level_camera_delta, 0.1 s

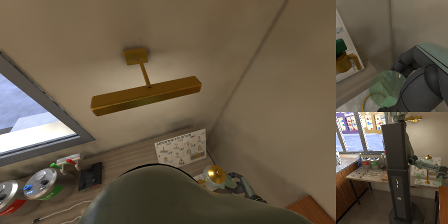R 407 881 124, -52 81 25, 56 11 82, 56, tips 19 17 148, 30 93 150, 8 91 150, -13 51 67. Base. Head -18 50. Camera 1042, 0 77 64, 100 0 0

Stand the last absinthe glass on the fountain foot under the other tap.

R488503511500500500486t501513498i500494499m500493499r500499501 B500500500 E500500
